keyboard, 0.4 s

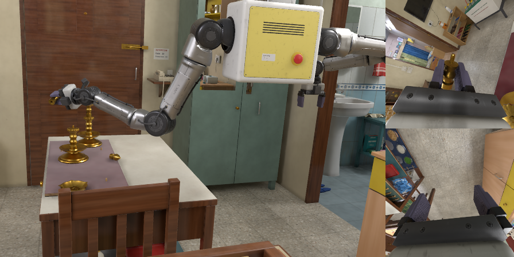R 575 271 1755, 0 100 0, 97 0 25, 94. L -564 283 1588, -92 16 37, 28 91 30, 25. Base. Camera 560, 1 23 97, 100 -6 0

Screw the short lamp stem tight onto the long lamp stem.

L> d46 f30 s11 i42 l5 x25
